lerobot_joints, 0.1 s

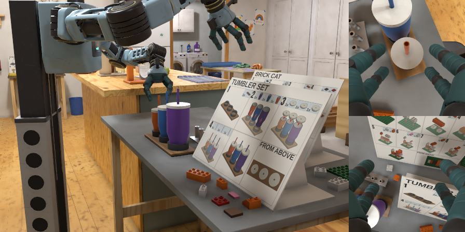R joints 84 50 -61 99 -98 78 -79, 585 -171 377, 49 35 -80, 58 -82 0, 84, tips 19 -50 131, 19 51 131, -19 50 131, -19 -50 131. L joints 26 60 -43 134 -98 64 -125, 342 78 172, 2 -65 -76, -100 -1 -2, 56, tips 18 36 131, 19 -35 131, -19 -34 131, -19 35 131. Torso joints 729. Base. Camera 323 -1316 386, 6 98 -21, 100 -6 -1
{"right_j1.pos": 84.0, "right_j2.pos": 50.5, "right_j3.pos": -61.4, "right_j4.pos": 98.6, "right_j5.pos": -97.5, "right_j6.pos": 77.9, "right_j7.pos": -78.9, "right_grip.pos": 75, "right_thumb_x.pos": 19.1, "right_thumb_y.pos": -49.8, "right_thumb_z.pos": 130.7, "right_index_x.pos": 18.6, "right_index_y.pos": 50.6, "right_index_z.pos": 131.2, "right_middle_x.pos": -18.6, "right_middle_y.pos": 50.1, "right_middle_z.pos": 131.2, "right_ring_x.pos": -18.6, "right_ring_y.pos": -49.6, "right_ring_z.pos": 131.1, "left_j1.pos": 25.5, "left_j2.pos": 60.3, "left_j3.pos": -42.8, "left_j4.pos": 133.5, "left_j5.pos": -97.9, "left_j6.pos": 63.8, "left_j7.pos": -124.7, "left_grip.pos": 50, "left_thumb_x.pos": 18.4, "left_thumb_y.pos": 36.5, "left_thumb_z.pos": 131.4, "left_index_x.pos": 18.6, "left_index_y.pos": -35.2, "left_index_z.pos": 131.4, "left_middle_x.pos": -18.6, "left_middle_y.pos": -34.5, "left_middle_z.pos": 131.4, "left_ring_x.pos": -18.6, "left_ring_y.pos": 34.7, "left_ring_z.pos": 131.5, "t1.pos": 729.2, "forward.pos": 0.0, "left.pos": 0.0, "turn_left.pos": 0.0}

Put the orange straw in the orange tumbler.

{"right_j1.pos": 84.0, "right_j2.pos": 50.5, "right_j3.pos": -61.4, "right_j4.pos": 98.6, "right_j5.pos": -97.5, "right_j6.pos": 77.9, "right_j7.pos": -78.9, "right_grip.pos": 76, "right_thumb_x.pos": 19.0, "right_thumb_y.pos": -50.1, "right_thumb_z.pos": 130.7, "right_index_x.pos": 18.6, "right_index_y.pos": 50.6, "right_index_z.pos": 131.1, "right_middle_x.pos": -18.6, "right_middle_y.pos": 51.1, "right_middle_z.pos": 131.0, "right_ring_x.pos": -18.6, "right_ring_y.pos": -50.6, "right_ring_z.pos": 131.0, "left_j1.pos": 27.3, "left_j2.pos": 66.3, "left_j3.pos": -36.6, "left_j4.pos": 136.1, "left_j5.pos": -88.3, "left_j6.pos": 65.8, "left_j7.pos": -125.5, "left_grip.pos": 53, "left_thumb_x.pos": 18.4, "left_thumb_y.pos": 37.7, "left_thumb_z.pos": 131.3, "left_index_x.pos": 18.6, "left_index_y.pos": -37.7, "left_index_z.pos": 131.2, "left_middle_x.pos": -18.6, "left_middle_y.pos": -37.3, "left_middle_z.pos": 131.3, "left_ring_x.pos": -18.6, "left_ring_y.pos": 37.6, "left_ring_z.pos": 131.3, "t1.pos": 729.2, "forward.pos": -0.1, "left.pos": -0.1, "turn_left.pos": 0.0}
